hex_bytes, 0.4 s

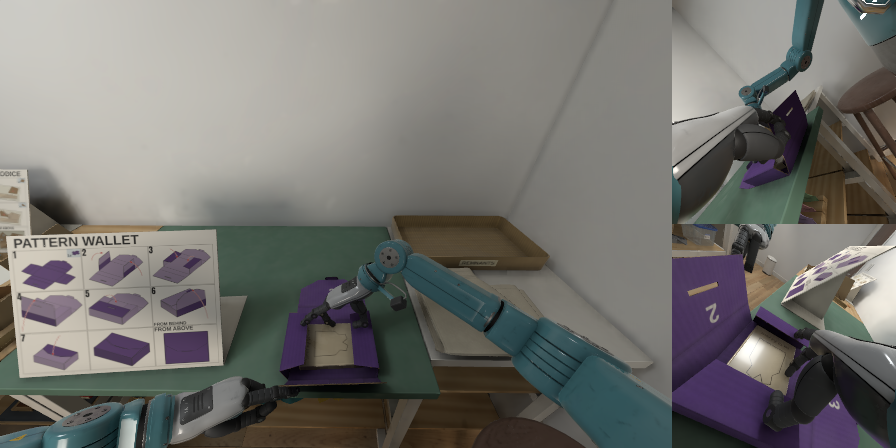R 16 498 320, 0 99 -16, -100 1 9, 73, tips 16 17 107, 28 139 102, 3 72 125. L -125 479 156, 48 84 24, -75 54 -39, 0, tips 32 -78 94, 29 -110 122, 5 -41 64. Base. Camera 1384, 0 54 84, 100 0 0

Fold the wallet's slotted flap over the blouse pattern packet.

8008008008008008003B68008008008008008008008008005ED6A981976580A7F6FFF8008008007F47F3804800800800800800800
